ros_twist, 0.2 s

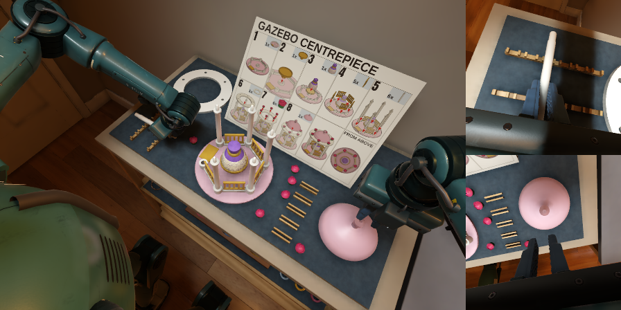R 442 -335 179, 1 0 -100, 1 -100 0, 17. L 431 237 37, 0 62 -78, 100 1 1, 13. Base. Camera 168 -213 647, 43 30 -85, 57 -82 0

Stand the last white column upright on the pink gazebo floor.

right_twist: {linear: {x: 0.000, y: 0.000, z: 0.000}, angular: {x: 0.00, y: 0.00, z: 0.00}}
right_gripper: {position: 0.017}
left_twist: {linear: {x: -0.020, y: -0.041, z: 0.079}, angular: {x: -0.61, y: -0.09, z: 0.23}}
left_gripper: {position: 0.008}
cmd_vel: {linear: {x: 0.000, y: 0.000}, angular: {z: 0.00}}
